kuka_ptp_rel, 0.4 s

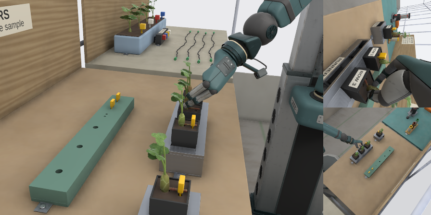R joints 49 8 124 -4 -57, 395 -421 929, -10 -66 -75, 99 -12 -3, 2, tips 15 34 124, 16 59 126, 7 44 68. Torso joints 490. Base. Camera 1030 -347 1199, -89 -19 -41, -24 97 5

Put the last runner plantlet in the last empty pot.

GRIP(14.3)
SET_thumb({thumb_x -0.3, thumb_y -8.4, thumb_z 0.2})
SET_index({index_x -0.8, index_y 9.0, index_z 0.1})
SET_middle({middle_x 0.1, middle_y 0.1, middle_z 1.3})
